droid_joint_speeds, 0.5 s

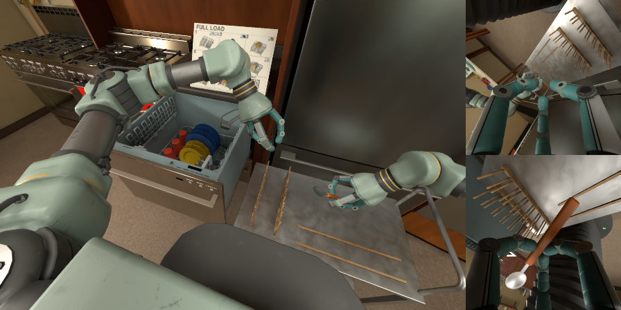R joints 79 52 -96 99 -91 69 -6, 470 -185 389, -8 51 -86, -92 -37 -14, 9, tips 0 -20 131, 5 5 132, -9 5 131. L joints 89 36 -80 96 143 -88 -24, 480 48 565, -17 -58 -80, 26 75 -60, 26, tips 0 21 147, 18 -10 146, -18 -11 146. Torso joints 363. Base. Head 20 48. Camera 100 27 921, 63 23 -74, 34 -94 0

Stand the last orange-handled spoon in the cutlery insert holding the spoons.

[-0.13, 0.03, 0.14, 0.39, -0.09, -0.56, 1.17, 1.00, 0.000, 0.000, 0.000, 0.000, 0.000, 0.000, -0.003, 0.001, 0.002, -0.05, -0.04, 0.01, 0.02, -0.08, 0.11, 0.05, 0.81, 0.000, 0.000, 0.000, 0.000, 0.000, 0.000, 0.000, 0.000, 0.000, -0.002, 0.000, 0.000, 0.000, 0.00, 0.00]
